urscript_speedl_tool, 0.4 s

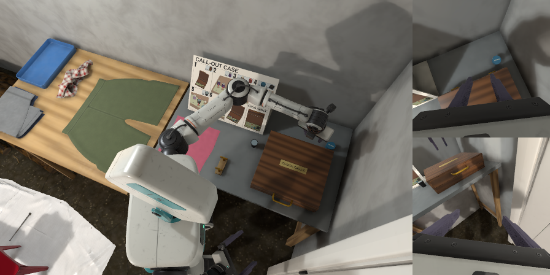R 68 1305 125, 63 56 53, 38 37 -85, 128. L 382 1150 570, 23 95 22, 78 -4 -63, 53. Base. Camera 2114, -7 89 45, 100 8 0

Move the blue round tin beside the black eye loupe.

speedl(in_tool([0.000, 0.000, 0.000, 0.00, 0.00, 0.00]), a=5) # right
rq_move(0) # right
speedl(in_tool([0.122, 0.161, 0.097, -0.12, 0.31, 0.52]), a=5) # left
rq_move(150) # left
set_base([0.000, 0.000, 0.000])
